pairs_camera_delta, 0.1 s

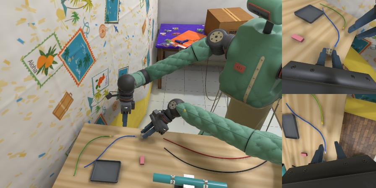R -84 142 1044, -8 93 36, -13 -37 92, 36. L 17 197 1017, -72 64 27, -26 -61 75, 19. Camera 1636, -4 -77 -64

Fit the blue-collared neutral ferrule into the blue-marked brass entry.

R: position x=+14 y=+17 z=-14 rotation rx=+7.3 ry=+5.7 rz=-0.6 | L: position x=-2 y=+2 z=+14 rotation rx=+0.7 ry=+7.9 rz=+7.0 grip=-19
